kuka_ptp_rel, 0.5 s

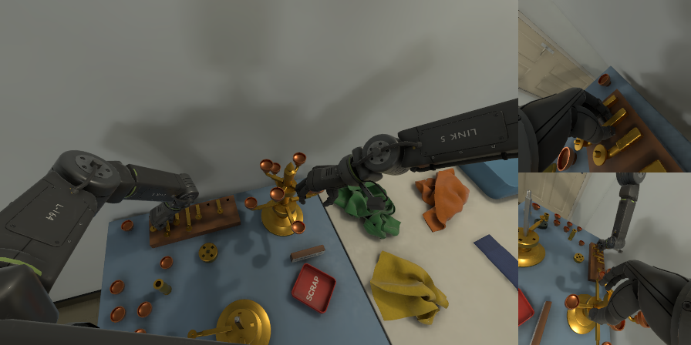R joints 114 35 -147 113 -34 12 117, 434 -100 288, 0 0 -100, 14 99 0, 40, tips 13 13 104, 20 66 106, 5 66 105, -9 34 56, -18 33 50. L joints 66 26 -132 57 -102 68 -19, 458 348 42, 0 1 -100, 37 -93 0, 8, tips 13 -29 105, 20 -50 106, 5 -49 106, -8 -34 55, -18 -33 49. Torso joints 931. Base. Head 5 53. Camera 129 7 793, 60 5 -80, 9 -100 0

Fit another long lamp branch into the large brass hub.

R: PTP_REL {A1 0.02, A2 0.02, A3 -0.03, A4 0.05, A5 -0.01, A6 -0.03, A7 0.00}
R: GRIP(39.9)
L: PTP_REL {A1 3.57, A2 2.52, A3 -0.43, A4 6.17, A5 -0.75, A6 1.78, A7 1.98}
L: GRIP(0.0)
L: SET_thumb({thumb_x 0.0, thumb_y -2.4, thumb_z -1.1})
L: SET_index({index_x -0.3, index_y 1.3, index_z -0.3})
L: SET_middle({middle_x 0.2, middle_y 1.1, middle_z -0.7})
L: SET_ring({ring_x 0.0, ring_y 0.0, ring_z -2.5})
L: SET_little({little_x 1.0, little_y 0.0, little_z -2.3})
